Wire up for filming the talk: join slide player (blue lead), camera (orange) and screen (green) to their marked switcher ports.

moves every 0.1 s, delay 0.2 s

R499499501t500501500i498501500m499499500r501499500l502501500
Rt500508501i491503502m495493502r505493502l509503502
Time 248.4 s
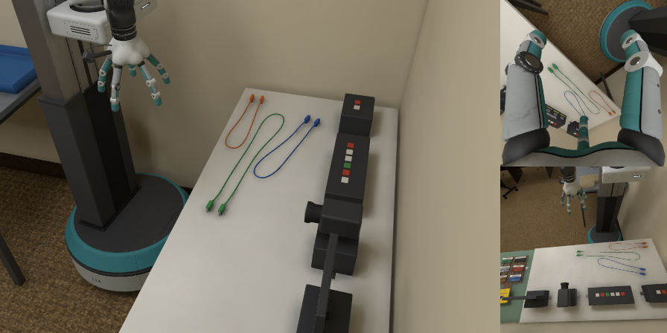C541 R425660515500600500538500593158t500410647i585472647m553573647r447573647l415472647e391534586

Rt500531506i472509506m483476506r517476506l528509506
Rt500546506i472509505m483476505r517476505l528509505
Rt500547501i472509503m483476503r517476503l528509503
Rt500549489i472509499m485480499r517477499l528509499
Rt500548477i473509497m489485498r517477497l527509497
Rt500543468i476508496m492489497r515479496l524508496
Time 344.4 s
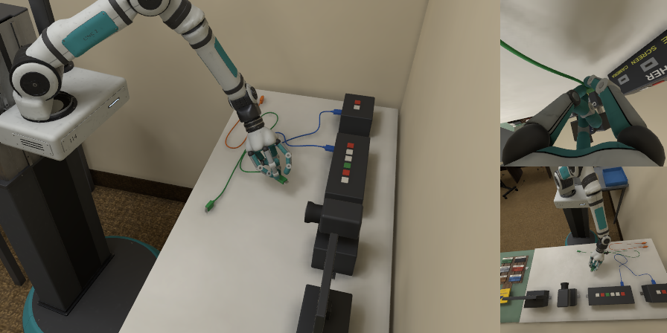C541 R522735514541580456563440450039t500528600i512497649m520528647r488516647l496500643e440601528

R531507511500477499500
R530507506500483499500
R525507501500490499500
R521505497500496499500
R516503496
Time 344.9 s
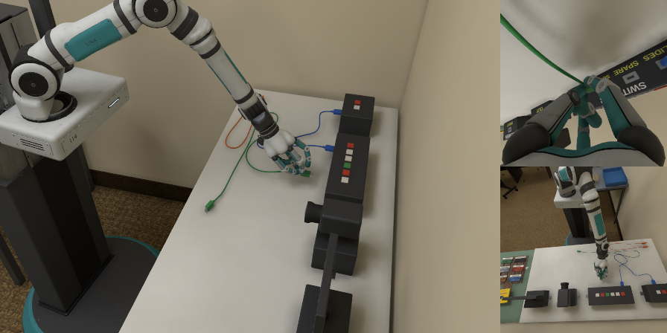C541 R540739521557580478578440484039t500528600i512497649m520528647r488516647l497499643e444607525

R512502497501500500500
R506501498
hold
hold
R498499499
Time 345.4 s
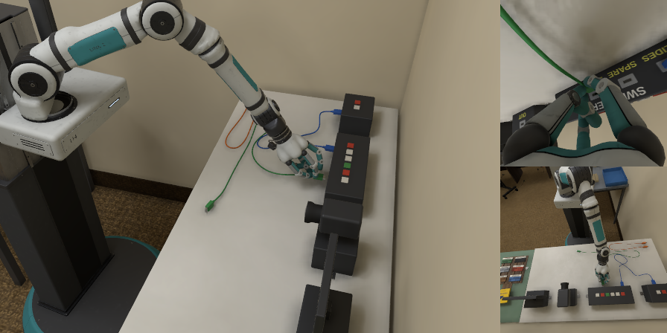C541 R549742520557580481579440487039t500528600i512497649m520528647r488516647l497499643e447613523

R498498499500500499500
R498495498501500498500
R499492497503500497500
R500494497
R501497498
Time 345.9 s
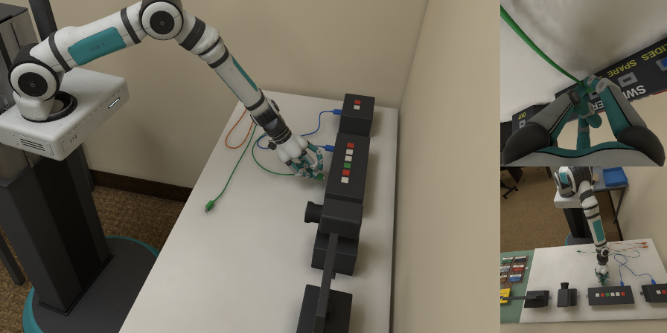C541 R549741520558579481578439486039t500528600i512497649m520528647r488516647l497499643e447613523

R502499499
R502499499
R502499498
R502498498
R502498498
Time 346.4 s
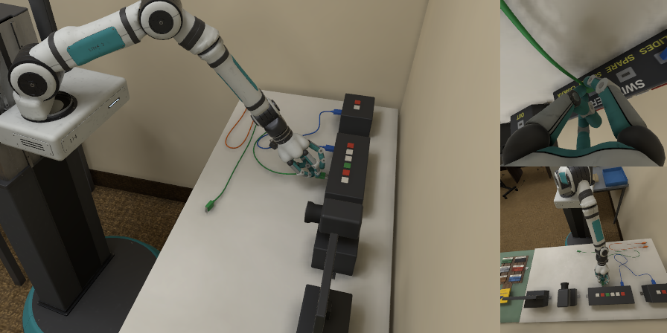C541 R550740519560578483577438485039t500528600i512497649m520528647r488516647l497499643e447612522

R503498499
hold
hold
hold
R501499498499500496500
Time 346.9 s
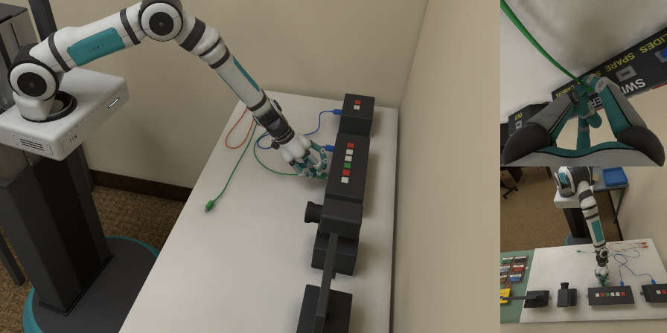C541 R551740519560579483577438485040t500528600i512494650m520528647r488516647l497497643e447613521

R501499498499500493500
R501498499500500492500
R502498498501500491500
R503498498503500490500
R504498497507500489500i488505493
